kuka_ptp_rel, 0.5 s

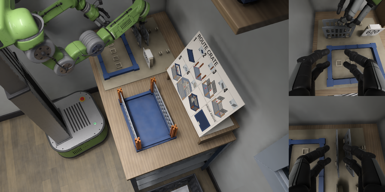R joints -10 18 58 28 64 -111 60, 634 15 172, 11 49 -86, 98 -19 2, 33, tips 18 -25 146, 18 24 146, -18 24 146, -18 -24 146. L joints -17 -58 86 88 28 -95 120, 475 82 201, 58 -16 -80, -26 -96 0, 35, tips 18 25 146, 18 -26 146, -18 -25 146, -18 25 146. Torso joints 734. Base. Camera 145 -966 1268, 22 42 -88, 87 -50 -2

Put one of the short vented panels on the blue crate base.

R: PTP_REL {A1 -0.02, A2 2.48, A3 -3.41, A4 -1.30, A5 -0.47, A6 1.65, A7 -2.71}
R: GRIP(35.1)
L: PTP_REL {A1 0.12, A2 0.18, A3 -0.01, A4 -0.22, A5 0.09, A6 0.00, A7 -0.10}
L: GRIP(35.5)
